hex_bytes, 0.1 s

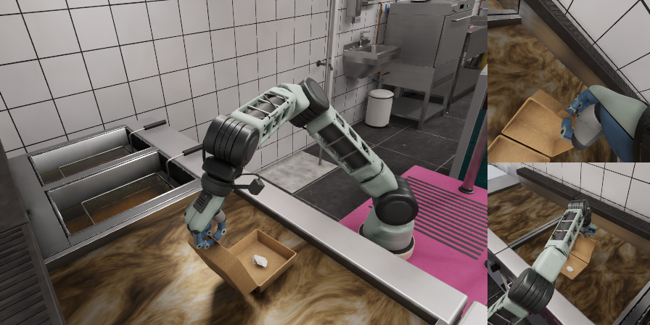R -91 456 483, 12 98 14, -79 17 -59, 0, tips 14 31 90, 16 43 91, 6 36 57, -8 34 51, -18 34 46. Camera 617, -3 49 87, 100 6 0

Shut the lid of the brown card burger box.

7F27867D473D82180CFFF800800800800800800800800800800800800800800800
